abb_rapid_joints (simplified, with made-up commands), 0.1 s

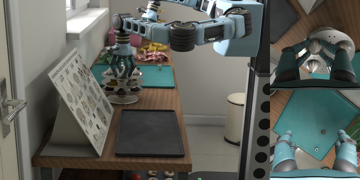R joints 107 82 -95 116 98 -79 89, 460 -313 221, 28 20 -94, 58 -82 0, 112, tips 18 -66 131, 19 66 131, -19 66 131, -19 -66 131. L joints 81 39 -78 85 -98 96 10, 534 188 135, 0 0 -100, 81 -59 0, 25, tips 19 21 131, 19 -21 131, -19 -20 131, -19 20 131. Torso joints 651. Base. Camera 401 1782 564, 5 -95 -30, -100 -5 1
T_ROB_R: MoveAbsJ [106.7,82.2,-94.9,116.3,97.5,-79.2,89.3], v10, fine, tool0;
T_ROB_R: g_MoveTo 111.7;
T_ROB_R: Set_thumb [18.4,-66.3,131.2];
T_ROB_R: Set_index [18.6,66.4,130.9];
T_ROB_R: Set_middle [-18.6,65.9,131.4];
T_ROB_R: Set_ring [-18.6,-65.6,131.4];
T_ROB_L: MoveAbsJ [81.3,38.5,-78.4,85.3,-97.6,95.6,9.6], v10, fine, tool0;
T_ROB_L: g_MoveTo 25.2;
T_ROB_L: Set_thumb [18.8,20.6,131.3];
T_ROB_L: Set_index [18.6,-20.8,131.2];
T_ROB_L: Set_middle [-18.6,-20.4,130.9];
T_ROB_L: Set_ring [-18.6,20.2,130.8];
Set_torso [651.3];
Set_base [0.0,0.0,0.0];

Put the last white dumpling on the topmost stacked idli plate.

T_ROB_R: g_MoveTo 111.3;
T_ROB_R: Set_index [18.6,66.7,131.6];
T_ROB_R: Set_middle [-18.6,65.0,131.3];
T_ROB_R: Set_ring [-18.6,-65.7,131.3];
T_ROB_L: MoveAbsJ [81.4,38.0,-78.4,85.0,-97.6,95.6,9.8], v20, fine, tool0;
T_ROB_L: g_MoveTo 15.4;
T_ROB_L: Set_thumb [18.8,15.6,131.3];
T_ROB_L: Set_index [18.6,-15.8,131.2];
T_ROB_L: Set_middle [-18.6,-15.4,130.9];
T_ROB_L: Set_ring [-18.6,16.2,130.9];
Set_base [0.0,0.2,0.0];
